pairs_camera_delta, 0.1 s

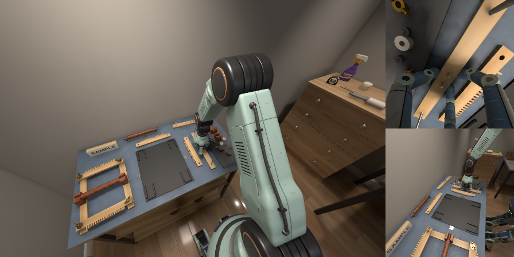R 50 123 826, -1 67 74, -91 31 -28, 35, tips 0 -30 146, 21 13 145, -18 12 146. Base. Camera 710, 0 -67 -74

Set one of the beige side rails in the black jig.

position x=+0 y=-2 z=-3 grip=-18 thumb thumb_x=+0 thumb_y=+7 thumb_z=-2 index index_x=-5 index_y=-4 index_z=-1 middle middle_x=+5 middle_y=-5 middle_z=-3 | base forward=+0 left=+0 turn_left=+0.0
